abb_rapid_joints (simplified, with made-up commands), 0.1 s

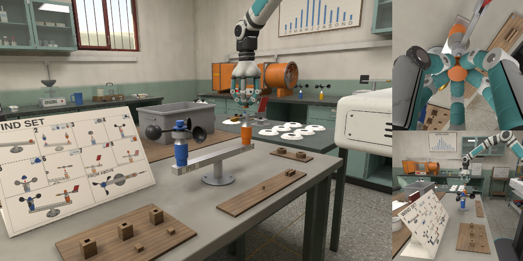R joints 13 35 89 0 56 -167, 638 -127 264, 0 1 -100, -90 43 1, 19, tips 0 -18 146, 17 -6 145, 10 14 146, -10 14 146, -16 -6 145. Torso joints 796. Base. Camera -9 616 380, 77 -60 -22, -62 -79 -3
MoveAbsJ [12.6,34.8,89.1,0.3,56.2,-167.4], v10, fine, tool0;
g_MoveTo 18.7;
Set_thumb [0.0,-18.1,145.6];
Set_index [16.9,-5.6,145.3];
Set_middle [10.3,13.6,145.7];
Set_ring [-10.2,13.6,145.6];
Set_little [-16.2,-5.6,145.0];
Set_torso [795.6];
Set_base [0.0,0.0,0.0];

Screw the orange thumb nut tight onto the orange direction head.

MoveAbsJ [12.6,35.1,89.6,0.2,55.3,-167.2], v50, fine, tool0;
g_MoveTo 4.0;
Set_thumb [0.0,-4.1,137.6];
Set_index [-1.0,-1.1,135.2];
Set_middle [-1.6,-1.5,134.2];
Set_ring [2.8,-0.3,134.6];
Set_little [-0.7,0.4,135.5];
Set_base [0.2,0.0,0.0];
